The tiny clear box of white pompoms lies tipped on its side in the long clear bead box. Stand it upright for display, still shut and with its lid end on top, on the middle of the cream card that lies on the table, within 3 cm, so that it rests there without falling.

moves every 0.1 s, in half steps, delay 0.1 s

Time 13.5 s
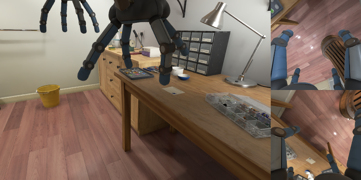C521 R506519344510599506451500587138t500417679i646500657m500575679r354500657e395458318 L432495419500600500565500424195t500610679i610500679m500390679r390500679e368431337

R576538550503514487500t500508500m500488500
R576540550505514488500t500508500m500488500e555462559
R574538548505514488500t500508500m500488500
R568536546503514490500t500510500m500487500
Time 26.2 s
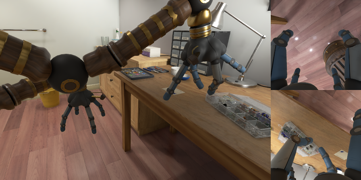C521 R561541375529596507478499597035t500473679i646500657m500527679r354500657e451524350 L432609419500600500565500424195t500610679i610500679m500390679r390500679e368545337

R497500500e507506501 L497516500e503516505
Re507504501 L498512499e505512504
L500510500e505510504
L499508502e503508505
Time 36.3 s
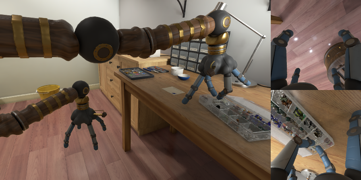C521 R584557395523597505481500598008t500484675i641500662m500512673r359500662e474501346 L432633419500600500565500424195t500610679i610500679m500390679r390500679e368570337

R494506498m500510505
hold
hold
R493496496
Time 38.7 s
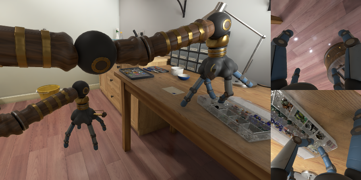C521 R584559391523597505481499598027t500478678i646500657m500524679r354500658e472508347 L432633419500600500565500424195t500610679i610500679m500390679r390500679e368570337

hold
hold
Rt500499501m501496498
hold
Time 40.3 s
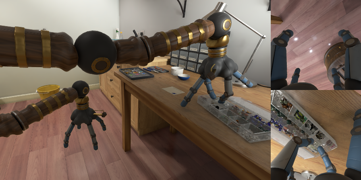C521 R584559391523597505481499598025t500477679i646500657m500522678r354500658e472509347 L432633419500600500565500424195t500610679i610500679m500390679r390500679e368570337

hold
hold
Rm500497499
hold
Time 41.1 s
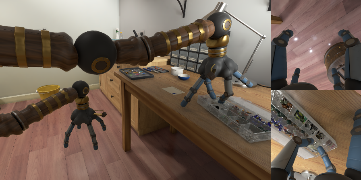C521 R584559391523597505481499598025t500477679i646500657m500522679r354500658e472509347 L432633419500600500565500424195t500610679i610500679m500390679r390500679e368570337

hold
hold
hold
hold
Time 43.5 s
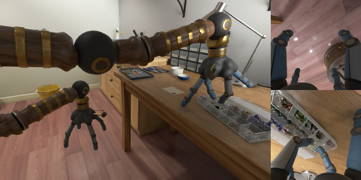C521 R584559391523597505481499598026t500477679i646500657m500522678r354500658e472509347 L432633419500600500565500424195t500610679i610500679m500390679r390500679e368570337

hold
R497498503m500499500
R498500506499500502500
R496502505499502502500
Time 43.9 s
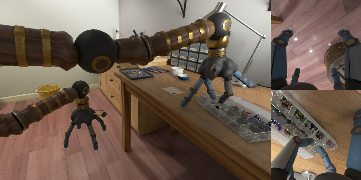C521 R584559392523597505481500598025t500477679i646500657m500522678r354500658e473508347 L432633419500600500565500424195t500610679i610500679m500390679r390500679e368570337

R497502503m500501500
R497504503
R497504500m500502501
Rt500500499m500502501
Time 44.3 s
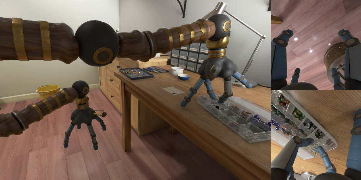C521 R584560393522597504482500598025t500477679i646500657m500522678r354500657e474503346 L432633419500600500565500424195t500610679i610500679m500390679r390500679e368570337

R494498498
Rm500501501
hold
hold
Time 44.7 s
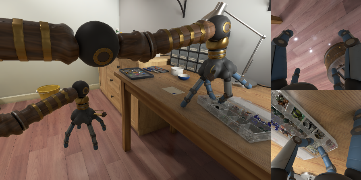C521 R584561393522597504482500598027t500477678i646500657m500524679r354500657e474503346 L432633419500600500565500424195t500610679i610500679m500390679r390500679e368570337

Rm500499499
R493496496
R491496495
hold
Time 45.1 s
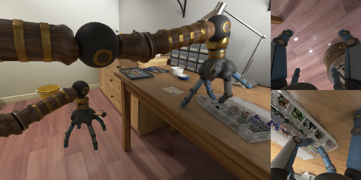C521 R584561393522597504482500598027t500477678i646500657m500524679r354500657e474504346 L432633419500600500565500424195t500610679i610500679m500390679r390500679e368570337

hold
Rm500499500
R494498498m500498500
Rt500504501m501500500
R494500498
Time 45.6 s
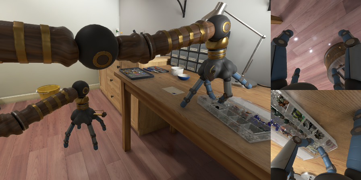C521 R584561393522597504482500598027t500477678i646500657m500524679r354500657e474505346 L432633419500600500565500424195t500610679i610500679m500390679r390500679e368570337

Rt500505500
Rt500506500
Rt500506500m500499500
Rt500501499
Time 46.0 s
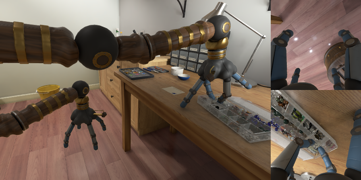C521 R584561393522597504482500598022t500482679i646500657m500524679r354500657e474505346 L432633419500600500565500424195t500610679i610500679m500390679r390500679e368570337

Rt500501498i497500503m500494497r503500503
Ri495500504r505500504
Rt500503499i495500505m500493498r505500505
R496498499i496500503m500495498r504500503
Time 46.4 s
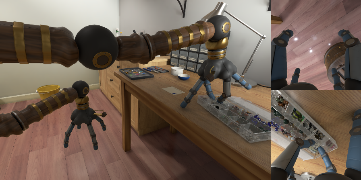C521 R584561393522597504482500598021t500483679i644500660m500524679r356500660e474505346 L432633419500600500565500424195t500610679i610500679m500390679r390500679e368570337

Ri495500504r505500504
Rm500495498
Ri495500503r505500503
hold
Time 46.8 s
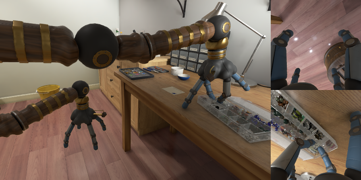C521 R584561393522597504482500598020t500484679i638500664m500523679r362500664e474505346 L432633419500600500565500424195t500610679i610500679m500390679r390500679e368570337

hold
R494502498
R494504498499500502500
hold
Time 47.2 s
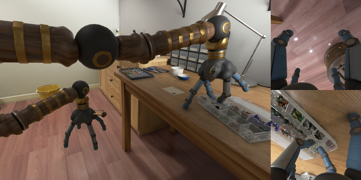C521 R584561393522597504482500598020t500484679i634500666m500523679r366500666e474505346 L432633419500600500565500424195t500610679i610500679m500390679r390500679e368570337

R494504498
hold
hold
hold
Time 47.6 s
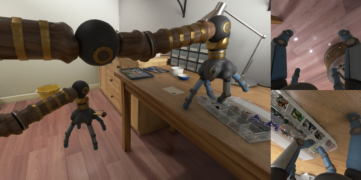C521 R584561393522598504482500598020t500484679i634500666m500523679r366500666e475502345 L432633419500600500565500424195t500610679i610500679m500390679r390500679e368570337

hold
R494502498
R494500498
R494496498
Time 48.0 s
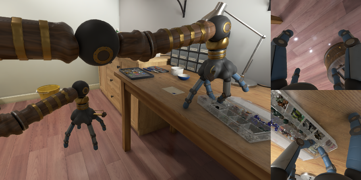C521 R584561393522598504482500598020t500484679i634500666m500523679r366500666e475502345 L432633419500600500565500424195t500610679i610500679m500390679r390500679e368570337

R494490498
R494482498
R494476498 L498498499
R494472498
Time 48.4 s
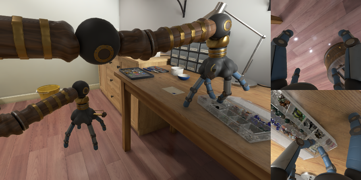C521 R584559393522598504482500598020t500484679i634500666m500523679r366500666e475501345 L432633419500600500565500424195t500610679i610500679m500390679r390500679e368570337

R494470498
R493468499
R491470498t500502499i500500501r500500501
R493476499
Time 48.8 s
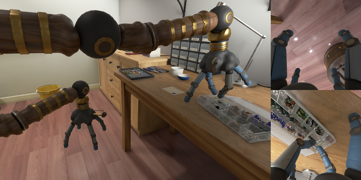C521 R584553393522598504482500598013t500486678i635500666m500519677r365500666e475498345 L432633419500600500565500424195t500610679i610500679m500390679r390500679e368570337

R494486498t500503501i511500492m500498502r489500491
hold
Rt500503501m500497501r491500492
Rt500505500m500494500
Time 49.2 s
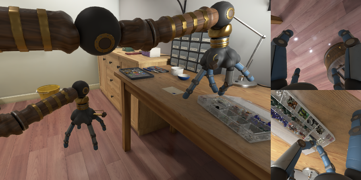C521 R584551393522598504482500598009t500489679i644500660m500518679r356500659e475496345 L432633419500600500565500424195t500610679i610500679m500390679r390500679e368570337

Rt500505500m500494500
Rm500494500
R493500499m500493499
R492506501501498498500m500497499
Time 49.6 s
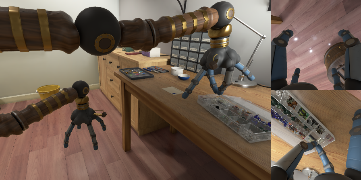C521 R584551393522598504482500598000t500494679i645500658m500512680r355500657e475496345 L432633419500600500565500424195t500610679i610500679m500390679r390500679e368570337

R492512504500494497500t500504498i499500501m500494497r502500502
R491520508501492496500t500504498i497500503r504500503
R492518506501492496500i495500504r505500504
R493520505r505500504
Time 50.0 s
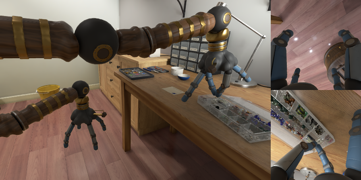C521 R584555394523597505478500598000t500494679i644500660m500510680r357500660e474502347 L432633419500600500565500424195t500610679i610500679m500390679r390500679e368570337

R495514503501498498500i497500503r503500503
R494512501501498498500i495500504r503500503
R496508499r504500503
R496504499t500502498i497500502m500496497r505500504
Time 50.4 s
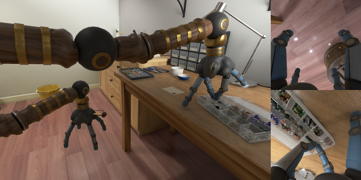C521 R584558395524597506476500597000t500494679i638500664m500510679r361500663e473506348 L432633419500600500565500424195t500610679i610500679m500390679r390500679e368570337

R494506498i499500501
Ri499500501
R497504495
R496502492i501500499
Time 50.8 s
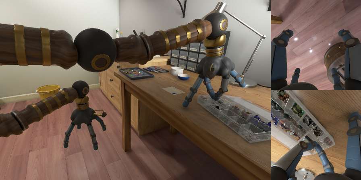C521 R583559395524597507476500597000t500494679i636500666m499509678r365500667e472507348 L432633419500600500565500424195t500610679i610500679m500390679r390500679e368570337

R496502489i502500498
R495502488t500502499m501497499
R496502486i499500501
R496504486i497500502
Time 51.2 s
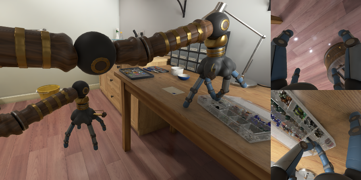C521 R584559393524597507476499597000t500493679i637500665m499510678r365500667e472509348 L432633419500600500565500424195t500610679i610500679m500390679r390500679e368570337

R496504486i497500502
R496504486i499500500
R496504486i499500500m501498498
R496504489
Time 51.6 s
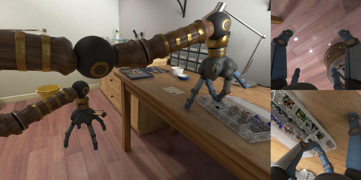C521 R584559391525597507476499597000t500493679i635500666m499509679r365500667e472512347 L432633419500600500565500424195t500610679i610500679m500390679r390500679e368570337

R495502493
hold
R495502496t500501499m501497499
hold
hold
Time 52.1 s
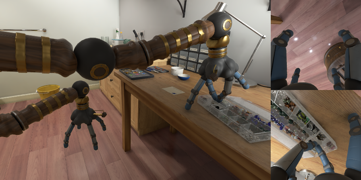C521 R584559390524597507476500597000t500494678i633500667m499510678r365500667e471513347 L432633419500600500565500424195t500610679i610500679m500390679r390500679e368570337

R497500497
R498496499t500502499
R499494502499502502500t500499499i502500499m501500499r499500499
R496494505t500491500i507500495m500507500r494500495
R495494509t500483502i510500493m500514501r490500492
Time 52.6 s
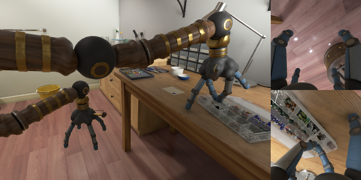C521 R584558390524597506476500597000t500493678i634500667m500510678r365500667e472511347 L432633419500600500565500424195t500610679i610500679m500390679r390500679e368570337

R494494511t500484501i510500492m500514501r490500492
R495494509
R495496506
Ri504500496
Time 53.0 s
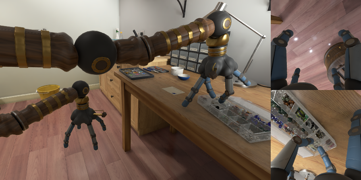C521 R584558392524597506477500597028t500476679i643500660m500523678r355500658e472508347 L432633419500600500565500424195t500610679i610500679m500390679r390500679e368570337

Rt500501500
Ri505500496m500499500
Ri505500496
Rt500501500i502500498
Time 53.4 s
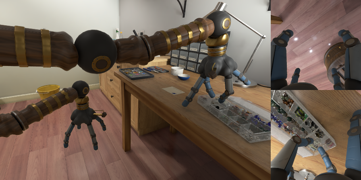C521 R584558393524597506477500597029t500476679i644500660m500525679r355500658e472508347 L432633419500600500565500424195t500610679i610500679m500390679r390500679e368570337

R497500500t500502499m500498499
R497502500499500502500t500501500m500500501
R497502500t500502499m500497499r501500501
R496502499499502502500i499500500r505500504
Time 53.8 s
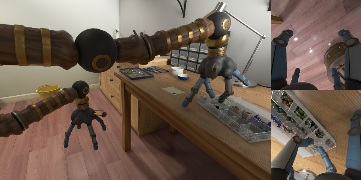C521 R584559393523597505477500597026t500477678i643500660m500523678r355500658e473506347 L432633419500600500565500424195t500610679i610500679m500390679r390500679e368570337

R496506499500502503500t500500501i504500496m500499500r499500500
R496506499t500499501
R494506498500500500500i505500496
R493508499i505500496
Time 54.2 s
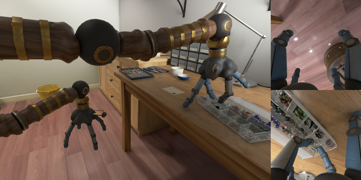C521 R584560393521598505477500597025t500478679i641500662m500522679r356500659e475502345 L432633419500600500565500424195t500610679i610500679m500390679r390500679e368570337

R494504498i504500496
R494506498i502500498
R494508498i502500498
R494510498i504500497
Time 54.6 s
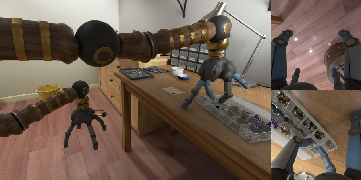C521 R584561393522598505477500597025t500477679i644500660m500522679r354500658e475503345 L432633419500600500565500424195t500610679i610500679m500390679r390500679e368570337

Rm501502501
Ri502500498
R493508499497500500500
Rm501503501
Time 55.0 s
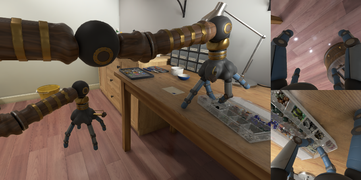C521 R584562393521597506477499597024t500477679i646500657m499521678r354500658e475503345 L432633419500600500565500424195t500610679i610500679m500390679r390500679e368570337

hold
Rm501504502
hold
Rt500504500m501503501
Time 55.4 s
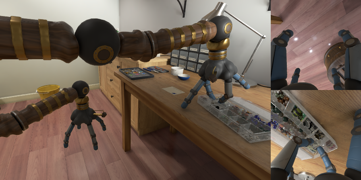C521 R584562393521598506477499597024t500477679i646500657m500521678r354500658e475502344 L432633419500600500565500424195t500610679i610500679m500390679r390500679e368570337

Rt500505500m500502501
Rt500505500
Rt500501499m501500500
Rt500504497i495500504m500495498r504500504
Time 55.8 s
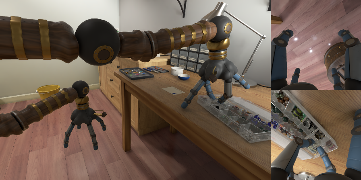C521 R584562393521598506477499597021t500481680i646500657m500521678r354500658e475502344 L432633419500600500565500424195t500610679i610500679m500390679r390500679e368570337

Ri493500506r507500506
Ri492500506
Ri492500506r507500506
Ri492500506r508500506
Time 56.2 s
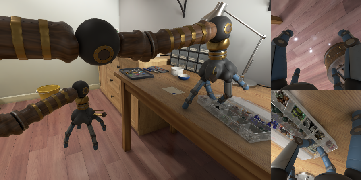C521 R584562393521598506477499597019t500481679i640500662m500519678r360500663e475502344 L432633419500600500565500424195t500610679i610500679m500390679r390500679e368570337

Ri493500505
Ri492500505m501496498r503500502
Ri493500505r502500501
Ri493500504r503500502
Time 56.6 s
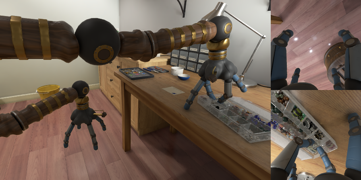C521 R584562393521598506477499597019t500481679i633500667m499519678r367500668e475502344 L432633419500600500565500424195t500610679i610500679m500390679r390500679e368570337

hold
Rr503500502
hold
hold
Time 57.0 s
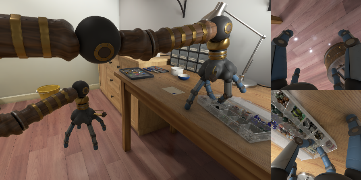C521 R584562393520598505477499597019t500481679i630500669m498519678r370500670e476501344 L432633419500600500565500424195t500610679i610500679m500390679r390500679e368570337

hold
Rm504496498r501500500
hold
Rr502500501
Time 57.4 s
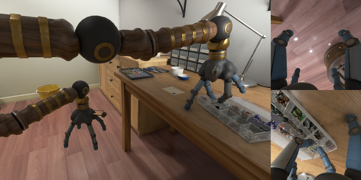C521 R584562393520598505477499597019t500481679i630500669m498520678r371500671e476501344 L432633419500600500565500424195t500610679i610500679m500390679r390500679e368570337

hold
R494508498t500503499i497500502m504498499
R495508496i499500501r498500499
R495510496t500502499i502500499m503499499r496500497
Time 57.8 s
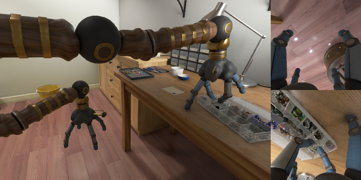C521 R584562393520598505478499597020t500481679i630500669m499520678r373500672e476501344 L432633419500600500565500424195t500610679i610500679m500390679r390500679e368570337

R495512493i504500498r494500496
R495512493i505499497m502499500r493500496
Ri505499497r494500496
Ri504500497r495500497
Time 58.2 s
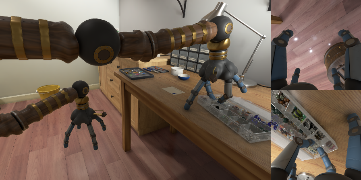C521 R584562393521598506478499597020t500482678i634500667m499522678r367500668e475502344 L432633419500600500565500424195t500610679i610500679m500390679r390500679e368570337

Rt500500501i504500497r495500495
hold
Ri503500498r493500494
Rt500500499m501498499
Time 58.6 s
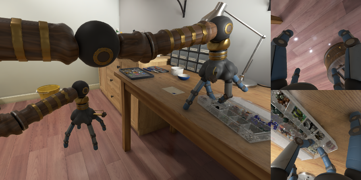C521 R584562393521598506477499597021t500481679i638500664m499522679r364500666e475503344 L432633419500600500565500424195t500610679i610500679m500390679r390500679e368570337

Ri501500499
Ri502500498
Rt500503499i501500499m501495498
Ri496500503m501494498r498500499
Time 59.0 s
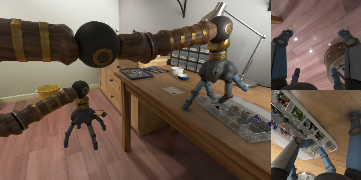C521 R584562393521598506477499597021t500481678i640500663m499522678r362500664e475504344 L432633419500600500565500424195t500610679i610500679m500390679r390500679e368570337

Rt500503499i493500506r501500500
Ri492500506r502500501
Rm501494497r504500503
R494512495i498500502r508500505
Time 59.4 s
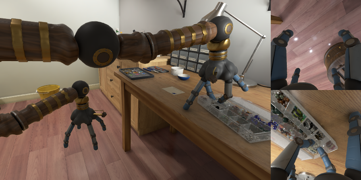C521 R584562393521598506477498597019t500482678i637500665m499521679r363500665e475504344 L432633419500600500565500424195t500610679i610500679m500390679r390500679e368570337

Ri496500503r508500505
hold
R495510496i498500502r504500503
R495508496r503500502
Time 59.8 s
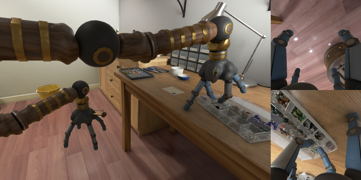C521 R584562393521598506477499597019t500482678i635500667m498521678r371500670e475503344 L432633419500600500565500424195t500610679i610500679m500390679r390500679e368570337

R495504496i499500500m503494498
R495498496i500500499
R497490497
R497484497
